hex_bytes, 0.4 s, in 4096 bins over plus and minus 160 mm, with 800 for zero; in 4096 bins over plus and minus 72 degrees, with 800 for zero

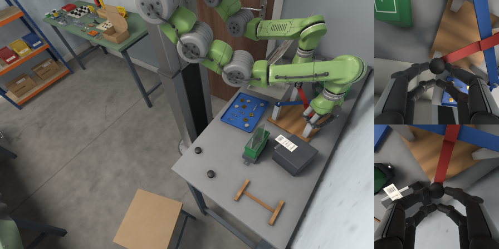R 389 683 471, 0 100 0, 98 0 19, 26, tips 18 -21 147, 18 21 146, -18 7 142, -18 -7 143. L 385 683 710, 0 100 0, -50 0 -86, 26, tips 18 22 147, 18 -20 147, -18 -7 142, -18 6 142. Base. Camera 817, -14 78 61, 98 18 0

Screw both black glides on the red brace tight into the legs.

83A7648057FE802CC4E747FF7BD8188008628278008568168007A481D83D7658048027FECB9E7780384781C80078583080079382180086E821800800800
